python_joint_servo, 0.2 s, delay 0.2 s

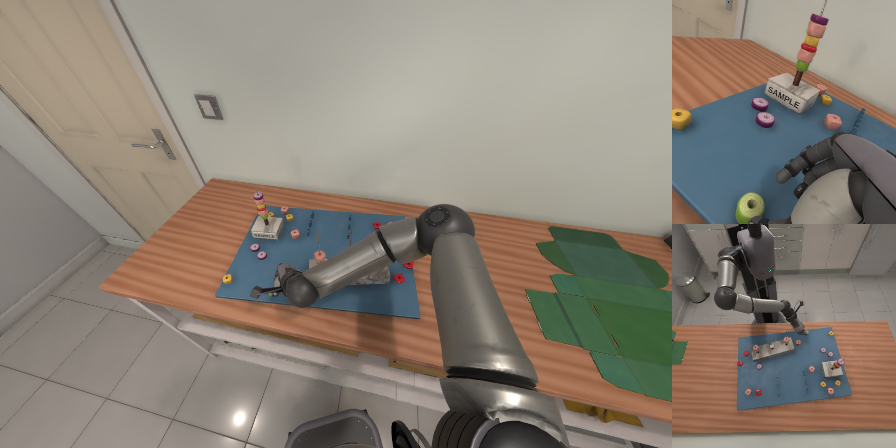R joints 99 24 55 114 28 52 -36, 481 77 59, 9 49 -86, 98 -18 0, 22, tips 13 15 104, 13 63 105, 5 37 62, -8 34 55. Torso joints 822. Base. Camera 130 -19 637, 68 -16 -72, -23 -97 0
arm.servo_j([1.731, 0.415, 0.965, 1.990, 0.493, 0.908, -0.629])
arm.gripper.move(0.022)
arm.move_thumb(0.013, 0.015, 0.104)
arm.move_index(0.013, 0.063, 0.105)
arm.move_middle(0.005, 0.037, 0.062)
arm.move_ring(-0.008, 0.034, 0.055)
torso.move(0.822)
base.move(0.000, 0.000, 0.000)

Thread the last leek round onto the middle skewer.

arm.servo_j([1.707, 0.398, 0.961, 1.970, 0.470, 0.911, -0.615])
